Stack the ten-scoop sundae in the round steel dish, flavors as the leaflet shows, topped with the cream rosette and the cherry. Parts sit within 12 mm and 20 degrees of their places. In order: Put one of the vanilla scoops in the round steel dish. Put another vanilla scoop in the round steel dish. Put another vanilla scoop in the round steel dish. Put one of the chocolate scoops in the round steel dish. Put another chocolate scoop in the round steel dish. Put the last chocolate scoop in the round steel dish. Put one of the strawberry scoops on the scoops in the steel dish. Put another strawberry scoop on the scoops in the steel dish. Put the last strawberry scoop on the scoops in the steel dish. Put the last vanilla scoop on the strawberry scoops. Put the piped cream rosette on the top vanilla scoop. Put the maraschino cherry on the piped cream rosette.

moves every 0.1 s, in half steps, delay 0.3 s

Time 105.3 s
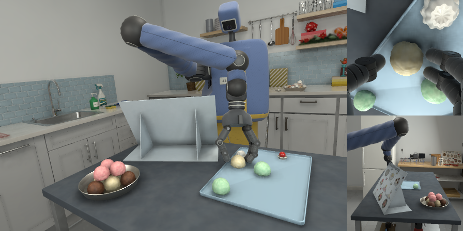C511 R553581434490595471599510501058t500459676i515539678m485540678e467454479

R502502500t500508498i500495498m500496499
Rm500496499
R502496500
R500484498i500494499m500495499
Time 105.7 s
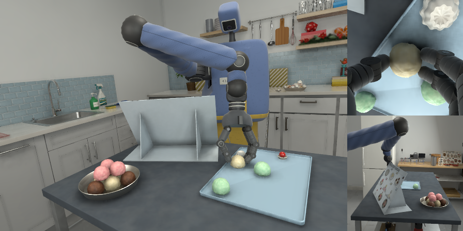C511 R553582434490595472599510500042t500467676i515531678m485531678e467453479

R496466491
R479450471t500508498i500493499
R461444451
R440446441500498500500e453482540
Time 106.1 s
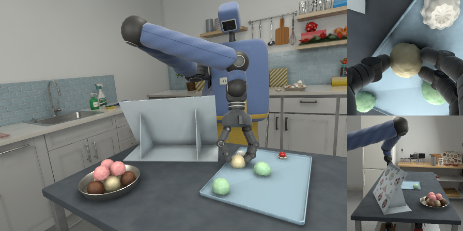C511 R553581434490595472599510500040t500468676i515531678m485531678e467453479

R428452443e449486543
R417454455498496500500e441488551
R412452470
R409448488498496502500
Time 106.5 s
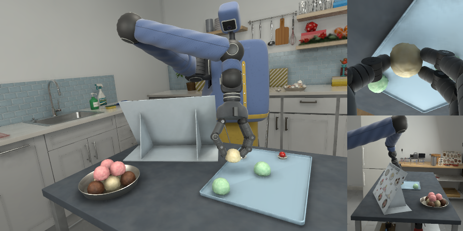C511 R545570424491595472599510501040t500468676i515531678m485531678e461448485

R406450500500496502500
R405452506500494502500e435492573
R404458510500494500500e436496575
R404462513500496500500e436502577
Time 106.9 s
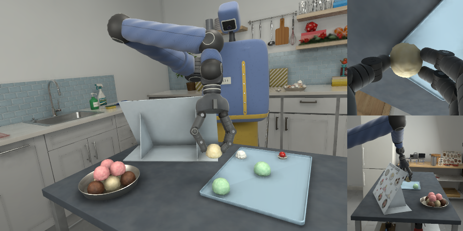C511 R526561417492595471599510504040t500468676i515531678m485531678e447445497

R401466515500496502500e441508574
R400472513500494502500e442512574
R398480510500494502500e448518569
R396488510500496500500e450522568
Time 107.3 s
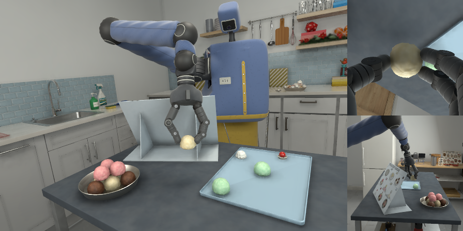C511 R505552419493595471599509508040t500468676i515531678m485531678e433444514

R396492508500496500500e455524564
R395498506500496502500e460528557
R395502504500496502500e463530552
R396506500500496502500e468528547
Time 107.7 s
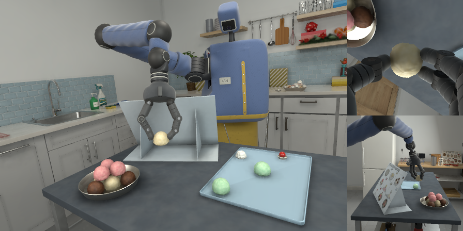C511 R482548421494595470599510512040t500468676i515531678m485531678e422446529

R396510500500496502500e471528543
R400514501500496502500e474532538
R408514500e480526531
R431516499500498502500
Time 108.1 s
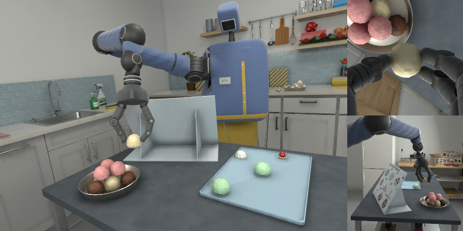C511 R459549421495595470598510515040t500468676i515531678m485531678e414452541

R455514499
R480506500
R496500501
hold
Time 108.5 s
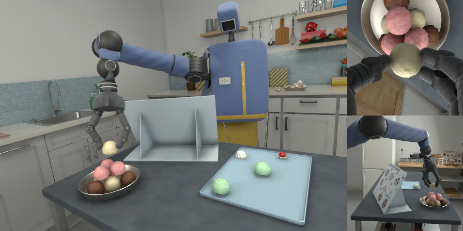C511 R440553420496596471598510518040t500468676i515531678m485531678e410456547

hold
R504512501
R506528501
R505532503
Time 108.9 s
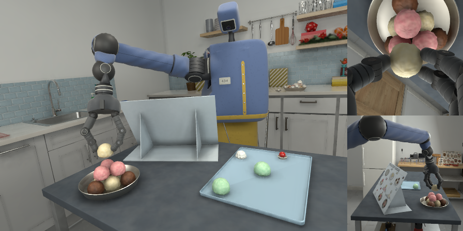C511 R437555420495595470598510518040t500468676i515531678m485531678e409458548

R504522503t500506499i500495499m500496500
R504514503t500502500i500498500m500499500
R504506503t500499500i500501500m500501500
Rt500498500i500502500m500502500
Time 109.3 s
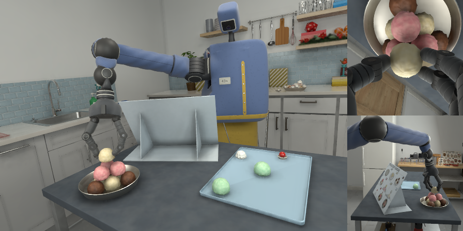C511 R437560420495595471598510518040t500468676i515531678m485531678e408460547

R502498500t500497500i500504500m500504500
Rt500497500i500504500m500504500
Rm500502500
Rt500498500m500501500
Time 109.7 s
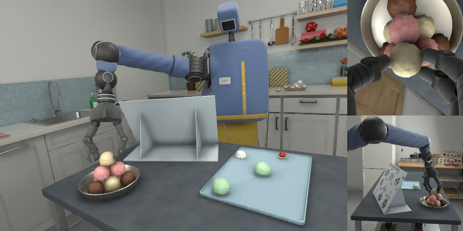C511 R437562420495595470598510518043t500466677i515532679m485532678e408461547

hold
R504492503m500501500
R505478503e502492500
R514460503e504484503
R536444501e509476494
